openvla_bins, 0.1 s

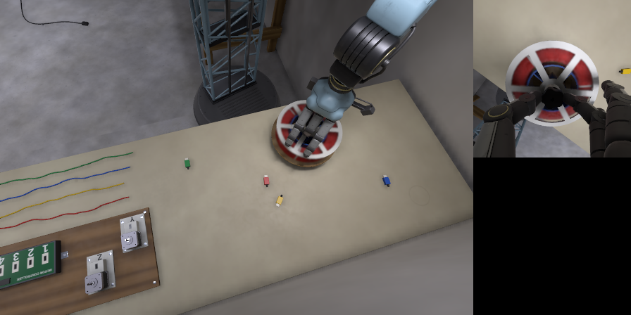R 234 -108 686, -3 35 94, -55 78 -31, 36, tips 0 -30 176, 30 99 175, 0 29 177, -30 98 176. Base. Camera 726, 2 -35 -94

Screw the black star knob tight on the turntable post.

128 128 128 128 128 128 37 128 128 128 128 128 128 128 128 128 128 128 128 128 128 128
